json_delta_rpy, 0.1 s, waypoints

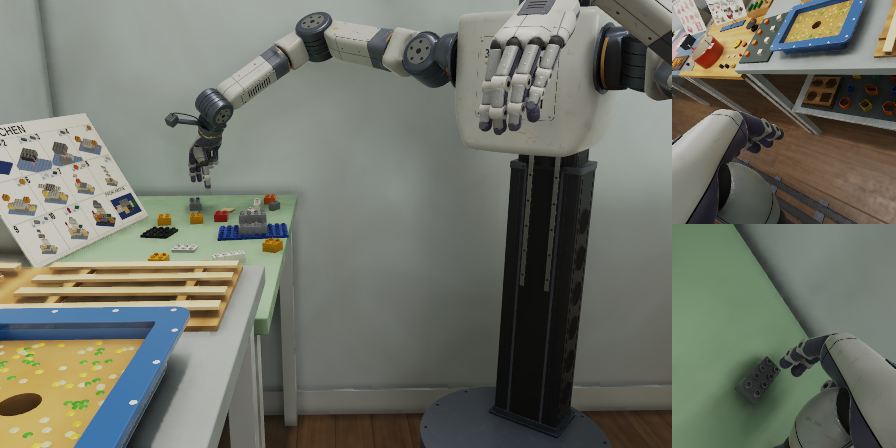R 281 -783 845, 0 1 -100, -37 -93 -1, 86, tips 15 -4 124, 24 97 125, 7 97 125, -10 40 66, -21 39 59. L 592 199 1085, 0 0 -100, -100 0 0, 96, tips 15 12 123, 21 -106 124, 4 -106 125, -13 -107 122, -28 -104 102. Base. Camera 1261 486 1150, -74 -61 -26, -63 77 -1

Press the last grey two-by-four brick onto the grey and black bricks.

{"right": {"position": {"x": -10.8, "y": -44.4, "z": -22.0}, "rotation": {"roll": -0.7, "pitch": 0.0, "yaw": -11.0}, "grip": 0.90, "thumb": {"thumb_x": -0.3, "thumb_y": -0.9, "thumb_z": -0.4}, "index": {"index_x": 0.0, "index_y": 0.1, "index_z": 0.0}, "middle": {"middle_x": -0.1, "middle_y": 0.8, "middle_z": 0.2}, "ring": {"ring_x": -0.1, "ring_y": 0.1, "ring_z": -0.8}, "little": {"little_x": 0.2, "little_y": 0.2, "little_z": -0.8}}, "left": {"position": {"x": 0.1, "y": -0.2, "z": -0.2}}, "base": {"forward": 0.0, "left": 0.1, "turn_left": 0.0}}
